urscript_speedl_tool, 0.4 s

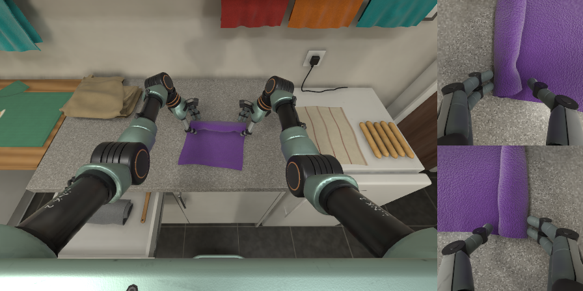R 102 642 526, -41 91 8, 3 -8 100, 58, tips 0 -38 146, 12 37 147, -12 37 147. L -100 642 537, 41 91 6, -4 8 -100, 57, tips 0 38 146, 12 -36 147, -12 -36 147. Base. Head 0 56. Camera 829, 0 83 55, 100 0 0

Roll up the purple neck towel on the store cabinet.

speedl(in_tool([0.042, -0.008, -0.059, -0.07, 0.06, 0.00]), a=5) # right
rq_move(137) # right
set_thumb([0.000, 0.000, 0.000]) # right
set_index([0.000, 0.000, 0.000]) # right
set_middle([0.000, 0.000, 0.000]) # right
speedl(in_tool([0.032, 0.006, -0.066, 0.05, 0.05, 0.05]), a=5) # left
rq_move(139) # left
set_thumb([0.000, 0.000, 0.000]) # left
set_index([0.000, 0.000, 0.000]) # left
set_middle([0.000, 0.000, 0.000]) # left
set_base([0.000, 0.000, 0.000])
set_head([0.00, 0.00])
